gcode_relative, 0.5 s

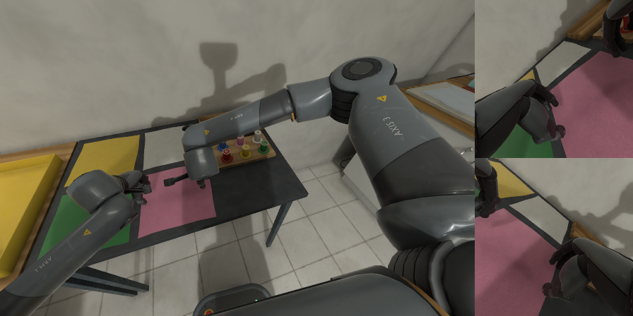R 504 36 42, 0 0 -100, 100 7 0, 40, tips 17 19 124, 26 75 125, 6 75 125, -13 40 67. L 482 228 43, 0 1 -100, -100 -7 0, 40, tips 16 -19 123, 26 -75 125, 6 -75 125, -13 -40 67. Base. Head -12 48. Camera 127 -16 554, 65 -14 -74, -21 -98 0

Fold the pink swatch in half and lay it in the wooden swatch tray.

T1 G91 G1 X0.3 Y0.2 Z-21.8 A0.0 B0.0 C0.0 S39.7
T2 G91 G1 X2.0 Y-0.3 Z-19.8 A0.0 B0.0 C0.0 S40.0
